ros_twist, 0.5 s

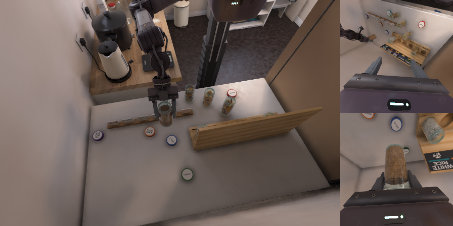R 654 -437 291, 62 -1 -79, 1 100 0, 58. L 333 66 543, 46 -45 -76, -9 84 -54, 80. Base. Camera 971 -427 862, -50 1 -87, 10 99 -4

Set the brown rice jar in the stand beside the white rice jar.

right_twist: {linear: {x: -0.082, y: 0.200, z: -0.108}, angular: {x: 0.00, y: 0.01, z: 0.06}}
right_gripper: {position: 0.049}
left_twist: {linear: {x: -0.001, y: 0.000, z: 0.000}, angular: {x: 0.00, y: 0.00, z: 0.00}}
left_gripper: {position: 0.080}
cmd_vel: {linear: {x: 0.000, y: 0.000}, angular: {z: 0.000}}
